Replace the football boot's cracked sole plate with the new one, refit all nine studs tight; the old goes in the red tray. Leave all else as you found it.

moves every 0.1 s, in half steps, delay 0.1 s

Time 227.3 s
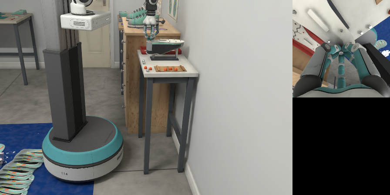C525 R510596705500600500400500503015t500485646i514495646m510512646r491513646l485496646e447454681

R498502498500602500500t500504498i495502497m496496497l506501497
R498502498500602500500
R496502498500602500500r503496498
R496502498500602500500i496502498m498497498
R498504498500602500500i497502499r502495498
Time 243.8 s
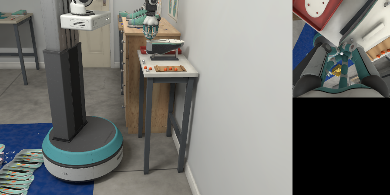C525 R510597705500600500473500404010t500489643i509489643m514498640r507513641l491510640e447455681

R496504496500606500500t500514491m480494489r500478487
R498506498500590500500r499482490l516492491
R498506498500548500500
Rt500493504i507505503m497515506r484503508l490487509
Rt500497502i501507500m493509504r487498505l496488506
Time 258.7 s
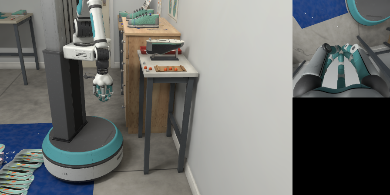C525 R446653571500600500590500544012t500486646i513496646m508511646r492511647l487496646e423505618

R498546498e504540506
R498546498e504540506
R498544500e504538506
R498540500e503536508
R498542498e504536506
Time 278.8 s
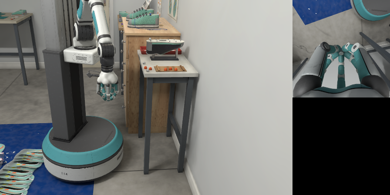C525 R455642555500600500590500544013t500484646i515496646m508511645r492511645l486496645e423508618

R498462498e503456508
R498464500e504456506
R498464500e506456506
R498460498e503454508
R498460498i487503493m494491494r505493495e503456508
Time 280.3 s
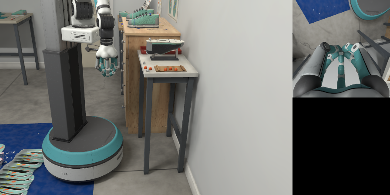C525 R455608555500600500590500544013t500484646i515496646m508511645r492511645l486496645e423474618

R498464498e504456506
R498462498e505456508
R498462498e505456508
R498468498e506458506
R498476498e508462503
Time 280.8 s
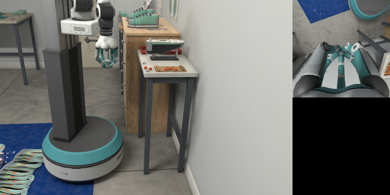C525 R455597555500600500590500544013t500484646i515496646m508511645r492511645l486496645e423463618

R498482500e506470502
R496488500e506480506
hold
hold
hold
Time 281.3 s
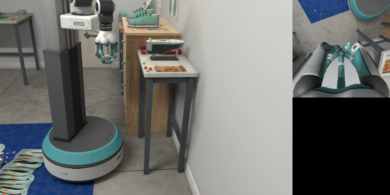C525 R455593555500600500590500544013t500484646i515496646m508511645r492511645l486496645e424458617

R503500510500494500500
R510500527498484500500
R520500554498470500500
R531498578500460500500
R537498597500450500500
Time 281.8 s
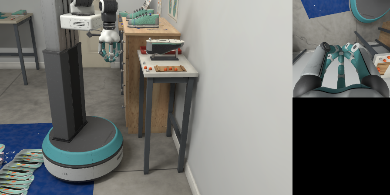C525 R458593564500600499581500558013t500484646i515496646m508511645r492511645l486496645e425456621

R541498605502446500500
R542498609502444500500
R542498609502442500500
R542498609502442498500
R540498609502444498500
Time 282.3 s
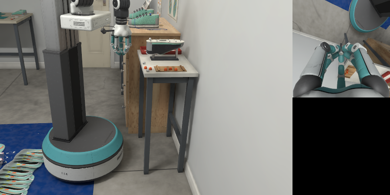C525 R472592596500600499536501593013t500484646i515496646m508511645r492511645l486496645e427448639

R540496609502444500500
R543496607502444500500
R544498609502444498500
R542498609502444498500
R542498609502442498500
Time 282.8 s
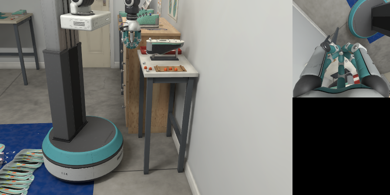C525 R482591624500600499489501599013t500484646i515496646m508511645r492511645l486496645e428446650

R542498609502442498500
R544496609502444500500
R544496609502444500500
R544498609504442500500
R544498609504442498500
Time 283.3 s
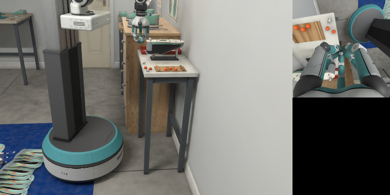C525 R494590655500600498439501579013t500484646i515496646m508511645r492511645l486496645e431446660

R544498609502444498500
R542498609502444500500
R543498607502444500500
R541500601502448500500
R532510582502458500500
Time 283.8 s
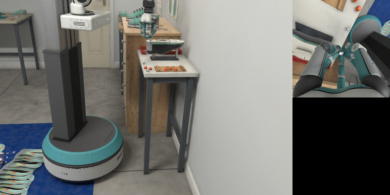C525 R506589685500600499407500536013t500484646i515496646m508511645r492511645l486496645e438448670

R524520558504470498500
R512526529504484498500
R503528508
R500518500
R498506500500500500500
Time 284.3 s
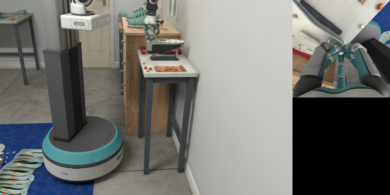C525 R511595696500600500402500518013t500484646i515496646m508511645r492511645l486496645e446453677

hold
R498500498
hold
hold
R496500496
hold
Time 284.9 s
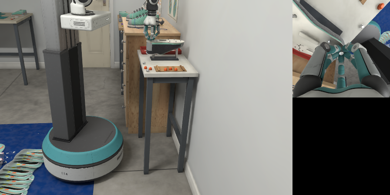C525 R511595696500600500402500518013t500484646i515496646m508511645r492511645l486496645e446453677

hold
R496500498
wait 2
R498500500
hold
R498502500
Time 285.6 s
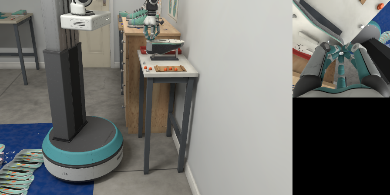C525 R511595696500600500402500518013t500484646i515496646m508511645r492511645l486496645e446453677

R498506500
R498506498
R498506498
hold
hold
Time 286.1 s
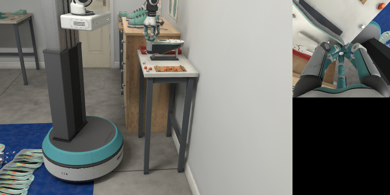C525 R511596696500600500402500518013t500484646i515496646m508511645r492511645l486496645e447454677

hold
R496502498t501510495i484504491m492488492r508491493l514503492
R496506498500506500500t501511494i483504490m492487491r508490492l515503491
R498504498500542500500
R498502496500582500500r508490493
R498500496500600498500
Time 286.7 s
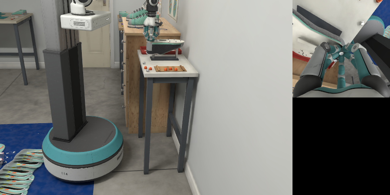C525 R511597696500600500408500539013t500484646i515496645m508511645r492511645l486496645e448454677

R498500496500604498500
R498500496500604500500
R498502496500604500500
R496500496500604500500
R496500496502602500500
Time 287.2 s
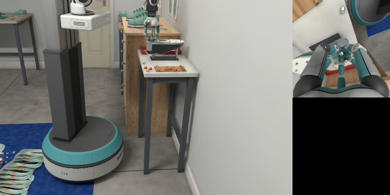C525 R511597696500600499481501598013t500484646i515496645m508511645r493511645l486496645e448454677

R496500496502602500500
R496498496500604500500
R496498498500604500500m491487491r507488492l516502491
R496500498500604500500
R496498498500602500500
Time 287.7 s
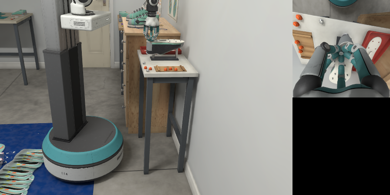C525 R511597696500600500571500571013t500484646i515496645m508511645r492511645l486496645e447454677

R496498498500602500500
R496498498500604500500
R496498498500604500500
R496498498500602498500
R496498498500602498500
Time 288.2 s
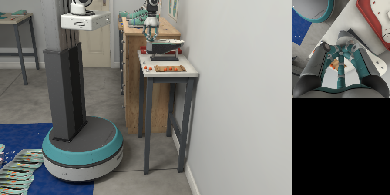C525 R511597696500600499596500472013t500484646i515496645m508511645r492511645l487496645e447454677

R496498498502604500500
R496498498502604500500
R496498498500602500500
R496498500500602500500
R498498500500604498500
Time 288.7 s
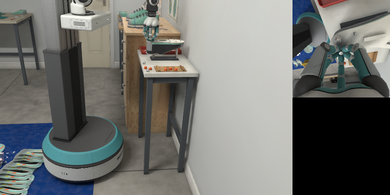C525 R511597695500600500540500408013t500484646i515496645m508511645r492511645l487496645e448454677

R498498498500604498500
R498498498500602500500
R498498498500602500500
R498498498500602500500
R498498498500604498500
